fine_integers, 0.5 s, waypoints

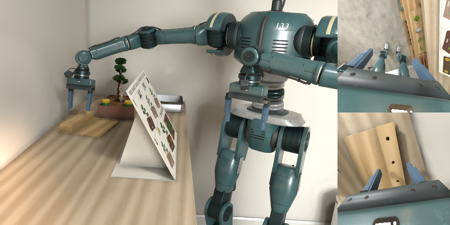R 429 -658 942, 18 7 -98, 41 -91 1, 70. L 360 59 1019, 0 0 -100, 0 -100 0, 110. Base. Camera 1340 447 1317, -79 -55 -26, -58 81 5
42850,-65775,94214,-30250,-6432,-2977,7002,36037,5860,101927,31415,0,-1,11000,0,0,0

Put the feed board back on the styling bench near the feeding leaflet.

42905,-65829,89440,-30246,-6435,-2995,7002,36048,5856,101922,31416,1,-2,11000,0,-1,0
